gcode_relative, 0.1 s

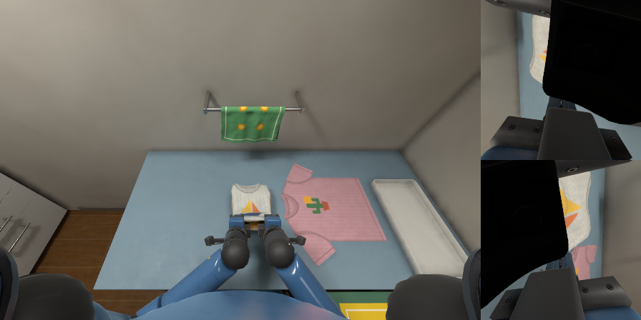R 377 -107 82, 69 0 -72, 72 0 69, 7. L 375 12 82, 69 0 -72, -72 0 -69, 7. Base. Head 0 52. Camera 105 0 791, 62 0 -78, 0 -100 0

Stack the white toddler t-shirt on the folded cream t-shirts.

T1 G91 G1 X-2.2 Y0.0 Z-6.1 A0.0 B0.0 C0.0 S0.0
T2 G91 G1 X-2.2 Y0.1 Z-5.7 A0.0 B-0.2 C0.0 S0.0
